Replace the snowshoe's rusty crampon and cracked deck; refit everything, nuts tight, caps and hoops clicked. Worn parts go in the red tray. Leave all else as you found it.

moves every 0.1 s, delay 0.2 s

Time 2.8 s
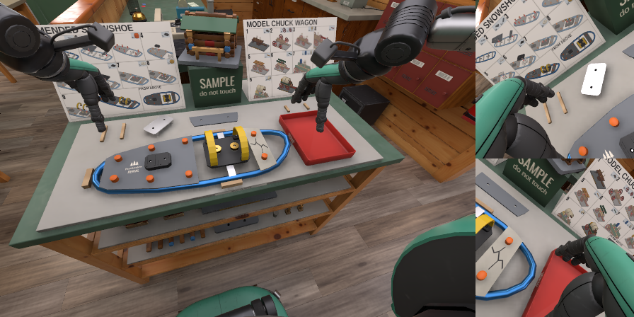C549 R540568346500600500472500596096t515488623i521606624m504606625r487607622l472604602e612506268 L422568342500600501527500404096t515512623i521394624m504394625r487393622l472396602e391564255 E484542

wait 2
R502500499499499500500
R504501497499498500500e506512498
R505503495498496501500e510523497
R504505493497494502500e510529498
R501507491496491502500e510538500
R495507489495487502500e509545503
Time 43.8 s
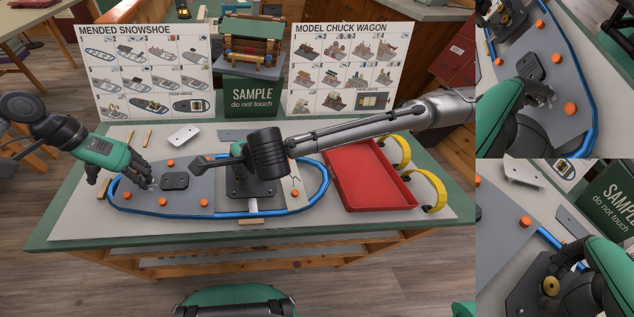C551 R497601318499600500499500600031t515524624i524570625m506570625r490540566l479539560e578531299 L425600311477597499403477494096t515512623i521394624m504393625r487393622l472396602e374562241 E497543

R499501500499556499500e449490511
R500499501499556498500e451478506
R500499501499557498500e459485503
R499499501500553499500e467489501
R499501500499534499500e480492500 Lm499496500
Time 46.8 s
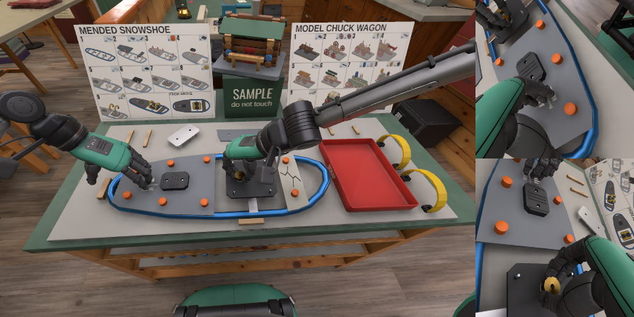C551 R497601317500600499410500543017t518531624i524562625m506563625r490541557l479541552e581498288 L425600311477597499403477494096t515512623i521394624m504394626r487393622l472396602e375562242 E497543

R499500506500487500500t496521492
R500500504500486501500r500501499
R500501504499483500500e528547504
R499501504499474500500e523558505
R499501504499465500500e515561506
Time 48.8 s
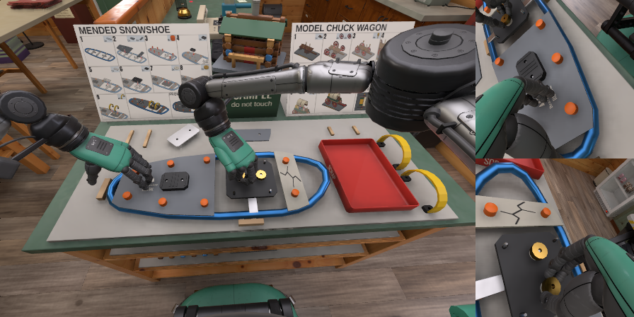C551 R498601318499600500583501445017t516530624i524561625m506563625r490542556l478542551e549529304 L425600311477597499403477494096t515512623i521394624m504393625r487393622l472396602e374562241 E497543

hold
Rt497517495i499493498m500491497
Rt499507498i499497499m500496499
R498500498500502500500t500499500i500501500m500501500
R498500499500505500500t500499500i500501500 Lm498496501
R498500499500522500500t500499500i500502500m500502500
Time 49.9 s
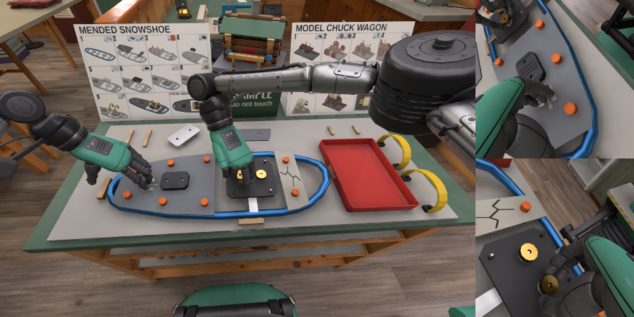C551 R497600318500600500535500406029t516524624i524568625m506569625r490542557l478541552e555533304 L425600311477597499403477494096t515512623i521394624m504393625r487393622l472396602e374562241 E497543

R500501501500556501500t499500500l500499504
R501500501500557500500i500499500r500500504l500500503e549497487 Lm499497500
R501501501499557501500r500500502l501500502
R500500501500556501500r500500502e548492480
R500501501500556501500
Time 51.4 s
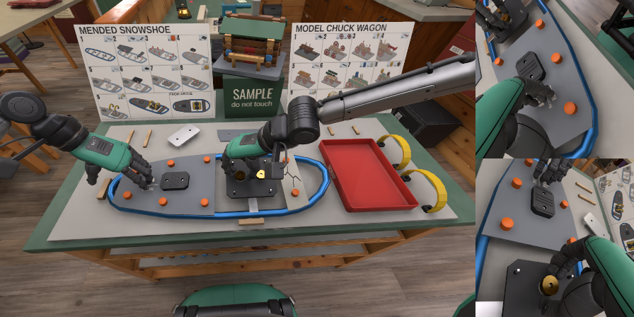C551 R498601317500600499411501546031t515524624i523570625m506570625r490540566l478539559e591511289 L425600311477597499403477494096t515512623i521394624m504393625r487393622l472396602e375562241 E497543

R500500502501551499500 Lm499497501
R499498503501556500500
R498500501501557500500e461510524
R498500501501557499500
R499500501501556498500e446505523 Lm499497500
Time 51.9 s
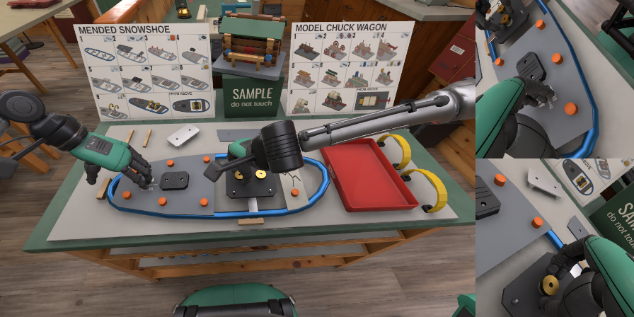C551 R498601318499600499478501598031t515524624i523570625m506570625r490540566l478539559e585525295 L425600311477597499403477494096t515512623i521394624m504394626r487393622l472396602e374562242 E497543

R499502500500556498500e447506519
R499500501500557498500e450506514
R499500500499557499500e452495508
R499500500499557499500e458493504
R500499501499556499500e464496502
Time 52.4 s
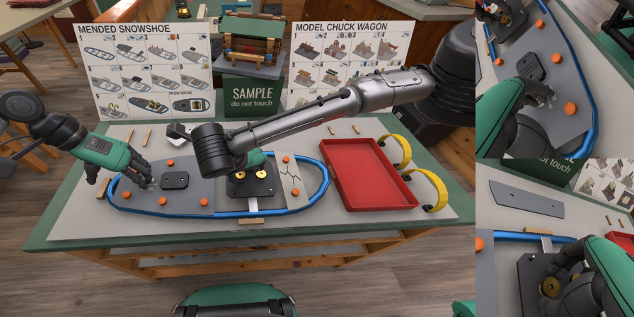C551 R497600318498600500570501571031t515524624i523570625m506570625r490540566l478539559e561526303 L425600311477597499403477494096t515512623i521394624m504393625r487393622l472396602e374562241 E497543

R499500500499546499500e473494500
R499500500499526499500
R499499501
hold
hold
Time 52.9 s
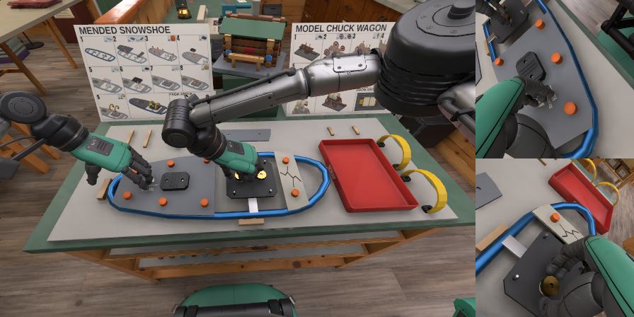C551 R497601318500600500599500516031t515524624i523570625m506570625r490540566l478539559e550525304 L425600311477597499403477494096t515512623i521394624m504393625r487393622l472396602e375562241 E497543

R500501501500499500500t500505500i500495500m501495500
R500501502
R500500502500498500500t500505500i500495500m500495500
R500500502500495500500t500505500i500495500m500495500
R500500501500478500500t500500499i500495500m500495500
R500500501499459500500i500495500m500500499e512483497
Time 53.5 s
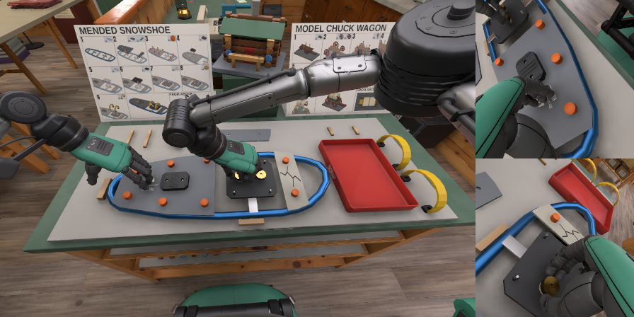C551 R497601318499600500598501519022t515528625i524564625m506565626r490540566l478539559e550524304 L425600311477597499403477494096t515512623i521394624m504393625r487393622l472396602e374562241 E497543

R500501501499448500500t500507498i500498499m500497498r500500499
R500501502500445500500t501517496i499495498m499494497r500500497l501500498
R500500501500444500500t502525493i498492497m499490497e535483492
R501500501500444500500t501525492i498491497m499490497r500500497l501500497e539483489
R501501502500444500500r500500497
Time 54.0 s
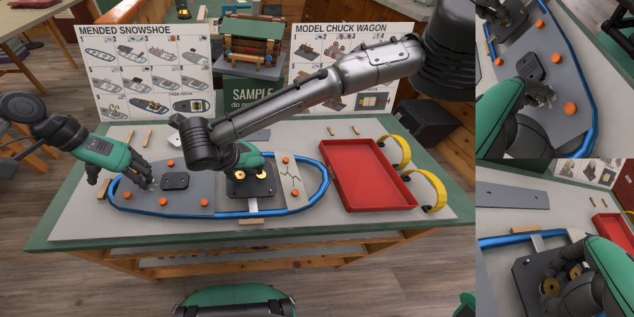C551 R497601318499600500557501582019t516528624i524561625m506562625r490541565l479539558e562516302 L425600311477597499403477494096t515512623i521394624m504393625r487393622l472396602e374562242 E497543

R501500502499444500500i499490496m500491496r500500497l500500498e548490482 Lm500498501
R502501502499444500500r500500497l500500498e548492479
R501501502499445501500t499524492r500500497l500500498e546503479
R501501503500448501500
R502501503499451501500r500501497l500501498
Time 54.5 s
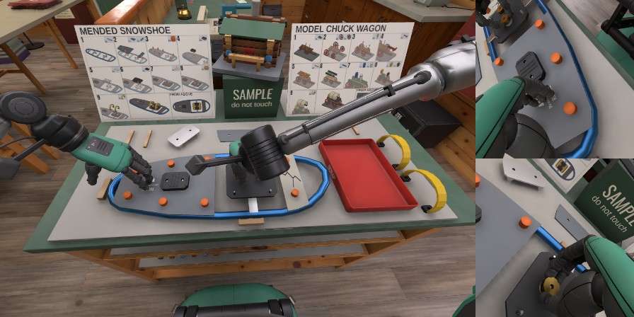C551 R497600318501600499461501592018t517529624i524561625m506562625r490540560l479540555e584511293 L425600311477597500403477494096t515512623i521394624m504393625r487393622l472396602e374562242 E497543

R502501503500459501500e498478491
R501500504500470502500 Lm500498501
R501500505500478501500t498522493m500489496r499501499l500501498e487482498
R500500506500481500500e502504501
R499501505500481500500e515529504
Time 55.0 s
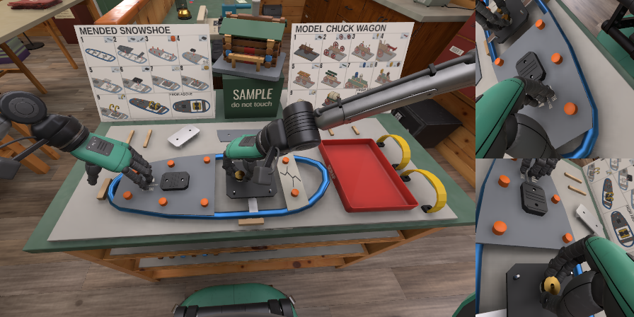C551 R497601317500600500410500543017t516530624i524562625m506563625r490541557l479541552e585503288 L425600311477597499403477494096t515512623i521394624m504393625r487393622l472396602e375562242 E497543

R499501504499477501500t498523492r500501499e525548504 Lm500499502
R499501504499469500500e522561505
R499501504498463500500e510558507
R499501504498456501500e494543511
R499501503499450501500e477528517
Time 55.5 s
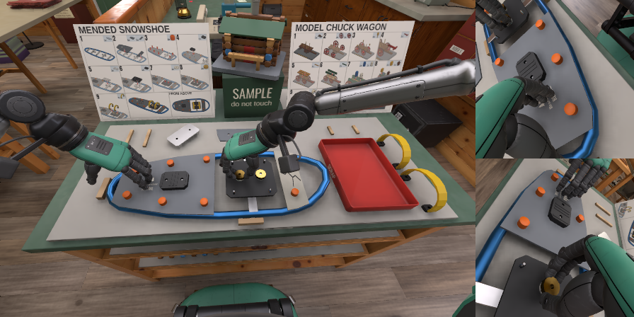C551 R497600318501600501400501499018t516529625i524561625m506563625r490542556l478541551e593524291 L425600311477597500403477494096t515512623i521394624m504394626r487393622l472396602e374562242 E497543

R498501503499445501500
R498501503499444500500e457513522 Lm500498500
R498501503498444500500
R497500502499444500500e450504518 Lm500497500
R497500502499444500500e449499515
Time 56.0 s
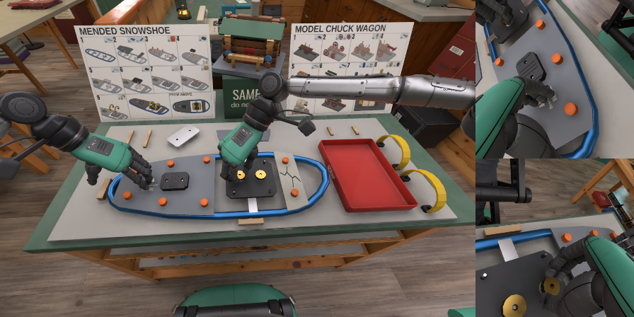C551 R498601318500600501440501420018t516530624i524561625m506563625r490542556l478541551e576534300 L425600312477597499403477494096t515512623i521394624m504394625r487393622l472396602e374562242 E497543

R497500502499443499500e451493510
R497500501499443499500
R497500501500444499500e460493504
R497500501500444499500
R498500500500444499500e475489500
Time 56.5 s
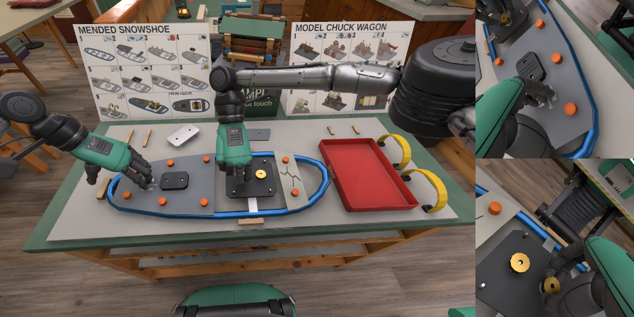C551 R498600318499600500535500406018t515530624i524562625m506563625r490542556l478541551e555532304 L425600311477597499403477494096t515512623i521394624m504394625r487393622l472396602e374562241 E497543

R498500500499455499500
R498500500499477499500
R498500500500493499500
Lm499498502
hold
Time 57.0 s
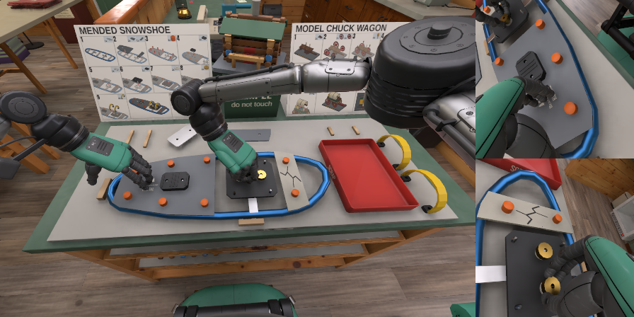C551 R498601318499600499587501451017t514530624i524561625m506564626r490542556l478541551e549529304 L425600311477597499403477494096t515512623i521394624m504393625r487393622l472396602e374562241 E497543

Rt500511497i499495499m500494498
R499500499500502500500t501500500i500499500m500499500
Rt500499500i500501500m500501500
R499500500499502500500t500499500i500502500m500502500
R498500501499513500500t499499500i500502500m500502500
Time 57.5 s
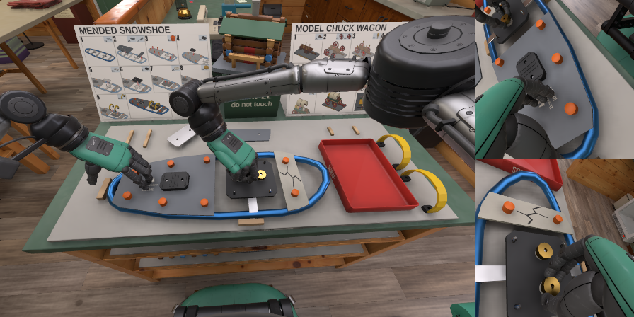C551 R498600318499600500587501450021t515528625i524562625m507565626r490542556l478541551e549529304 L425600311477597499403477494096t515512623i521394624m504394626r487393622l472396602e374562241 E497543

R498500501500532500500t499498500i500503500m500503500e506506501
R499501501500548500500t500495500i500506500m500504500r500500503l500500502
R500501501500554500500t500496500i499506500r500499504l500499503e523508500
R500501501499556500500t501498500r500497504l501498506 Lm499497500
R500500501499556500500i499501500r500499505l500499503e537504496
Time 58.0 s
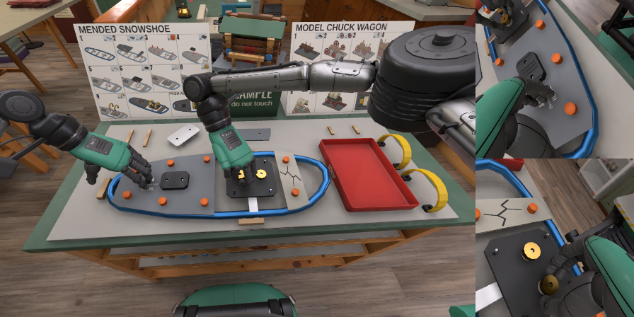C551 R497600318499600500545501410031t514524625i524570625m507570626r490542558l478541552e554532304 L425600311477597499403477494096t515512623i521394624m504394626r487393622l472396602e374562241 E497543

R500501501500556500500i500499500
R500500502500556500500m500500499r500500504l500500502e547498489
R501500501500557501500r500500502
R501500501500557501500r500500502e550493481 Lm499498501
R501501501500556501500r500500502l501500502
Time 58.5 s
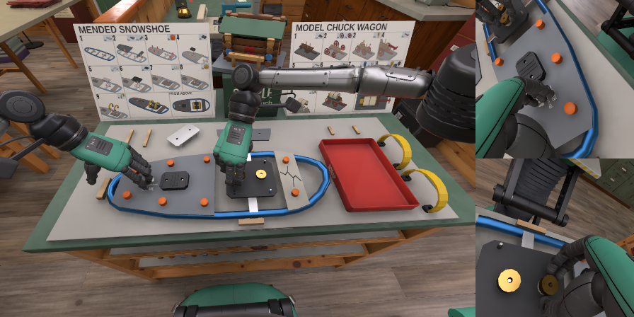C551 R497600318501600500449500414031t515524625i524570625m507570625r490540564l478540557e575533300 L425600311477597499403477494096t515512623i521394624m504393625r487393622l472396602e374562241 E497543

R500500501500556500500e540485478
R500500501500553501500
R500500501501546501500e520475484
R500500501501541500500e506461489
R499500501501535500500
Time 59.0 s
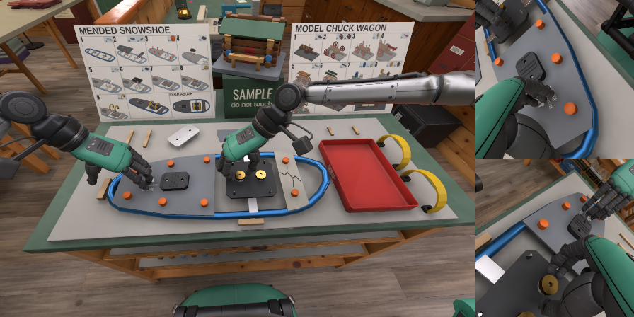C551 R498600318500600499400500491031t515524625i524570625m507570625r490540566l479540559e592525291 L425600311477597499403477494096t515512623i521394624m504394625r487393622l472396602e374562241 E497543

R499498501501530501500
R500501499500526500500e490473497
R500500499499524500500e500495498 Lm499498502
R499501499499527500500e512521500
R499502501499536499500e514540504 Le501502502
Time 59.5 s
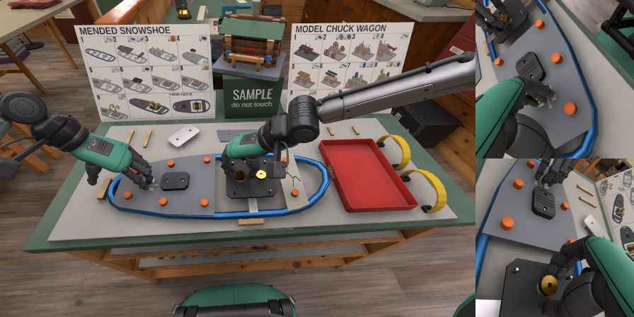C551 R498601318500600500409500542031t515524625i524570625m507570625r490540566l479540559e590510289 L425600311477597499403477494096t515512623i521394624m504393625r487393622l472396602e375562242 E497543

R500501502500546499500
R499499503501553499500
R498499502502556500500
R498500501501557499500e457509525
R499501501500557499500 Lm500497500
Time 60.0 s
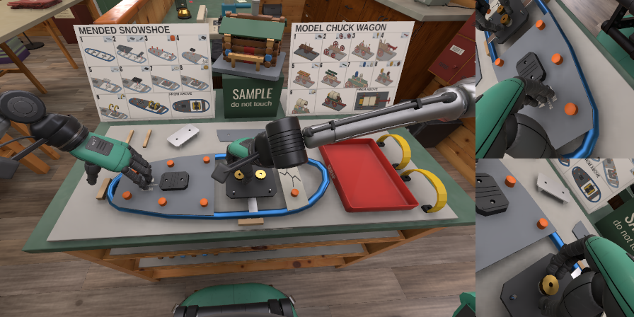C551 R497600318499600499468500595031t515524625i524570625m507570625r490540566l479540559e587524294 L425600311477597499403477494096t515512623i521394624m504394626r487393622l472396602e374562242 E497543

R499500501500556498500e446504521
R499501500500556498500e447507516
R499500500500557498500e452506511
R499499500500557499500e454494506
R500501500499557499500e460492503
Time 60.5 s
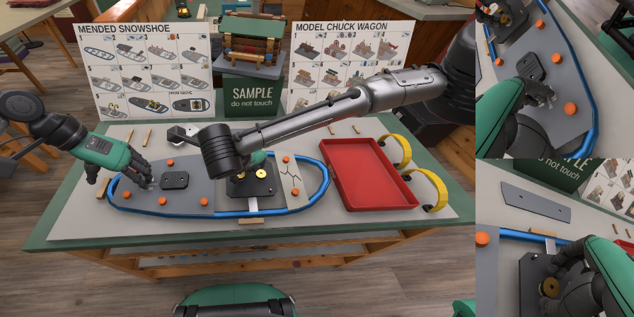C551 R498600318498600500562501578031t515524625i524570625m507570625r490540566l479540559e563528303 L425600311477597499403477494096t515512623i521394624m504393625r487393622l472396602e374562241 E497543

R499500501499554499500e466491501
R499499500499536499500e478491499
R499500500499516499500 Lm499498501
hold
hold
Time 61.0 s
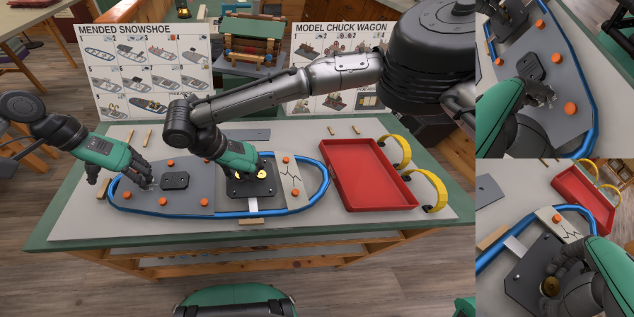C551 R497600318500600501599500517031t515524625i524570625m507570625r490540566l479540559e550524304 L425600311477597499403477494096t515512623i521394624m504393625r487393622l472396602e375562241 E497543

hold
hold
R500500501500499500500t500506500i500495500m500496500
R500500501500498500500
Rt500506500i500495500m500496500
R500501501499495500500t500503500i500495500m500495500
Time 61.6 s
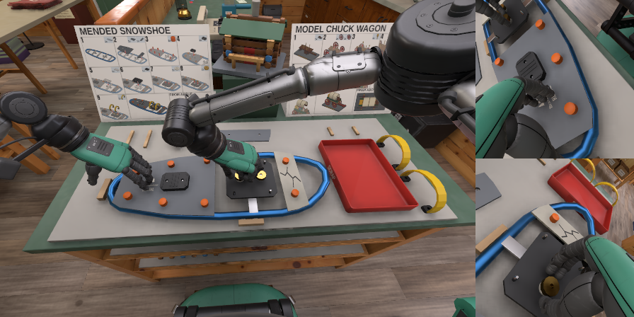C551 R497601318500600500598500518024t515528625i524566625m507567625r490540566l479540559e550524304 L425600311477597499403477494096t515512623i521394624m504393625r487393622l472396602e374562241 E497543

R500501501499479500500t500500499i500495500
R501501502500460500500i500494500m499500500 Lm499498502
R500501501500449500500t500508498i499498499m500499499r500500499e520481496
R500500501500445500500t500518496i499496498m500495498r500500497l500500498
R500500501500444500500t501526492i498492496m500491496e532479491
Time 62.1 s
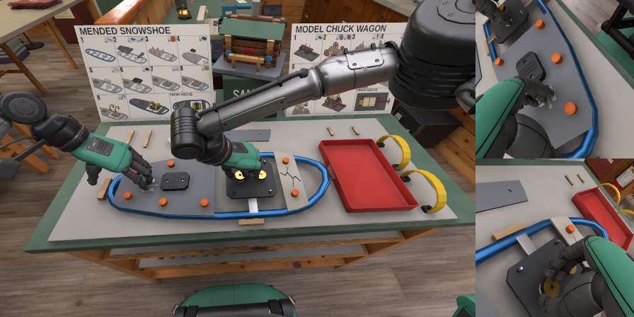C551 R498601319499600500579501561021t516527624i524561626m506564625r490540566l479540559e555519303 L425600311477597499403477494096t515512623i521394624m504394626r487393622l472396602e374562241 E497543

R501500502500445500500t500525491i499490496m499491496r500500497l501500497
R502500502500445500500r500500497
R502500502500448500500t500524492r500500497l501501498e546493484
R502500503500466500500i498491497m500491497r500500497l500500498 Lm500499500
Rt499523492r500500497l500500498
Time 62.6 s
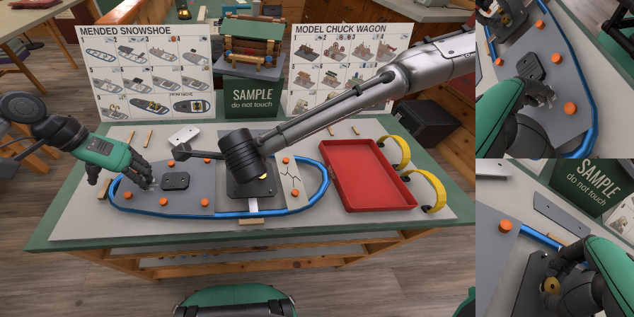C551 R497600318500600500494500600017t517530624i524561625m506563624r490540562l479540556e574512297 L425600312477597500403477494096t515512623i521394624m504393626r487393622l472396602e374562242 E497543

hold
Rt498523492i498490497r500501497l500501498
Rt498518494i499492497m500493497r500501498
Rt499506498i500497499m500498499r500500501l501500500
R501500504500502500500t500499500i500501500m500501500l500499501
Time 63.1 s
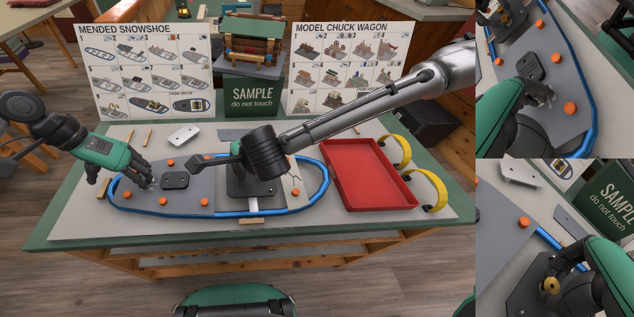C551 R497600318500600500482500598017t517530624i524562625m506563625r490541558l479541552e577511296 L425600311477597499403477494096t515512623i521394624m504393625r487393622l472396602e374562241 E497543

Rt500499500m500501500
R501500503500505500500t500499500i500502500m500502500l500500501 Lm500499502
R501501502500522500500t499499500i500503500m500503500e480500507
R500501501500541500500t498496499i500505500m500505500r500500501l500500501
R498500501500552500500t497497499i500505500r500500502l500499502e458511515
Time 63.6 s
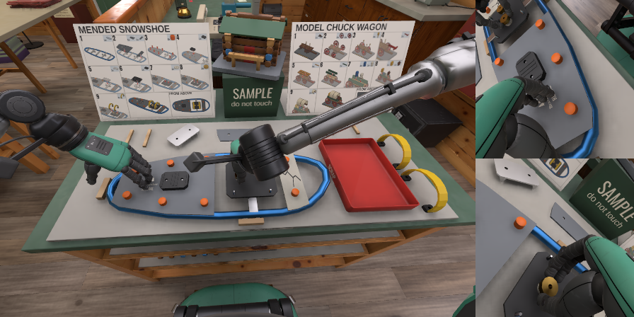C551 R498600318500600500495500600024t519526625i524564625m506566625r490540560l479540554e574511297 L425600311477597499403477494096t515512623i521394624m504394625r487393622l472396602e374562241 E497543

R498500501500555500500t497498499l500499504
R498500501500556499500t498500500r500500502e460515510
R499501500500556499500i499501500r500500502l500500503 Lm499499501
R498500500500556499500r500500502
R498501500500552499500r500500502l501500502e479520504
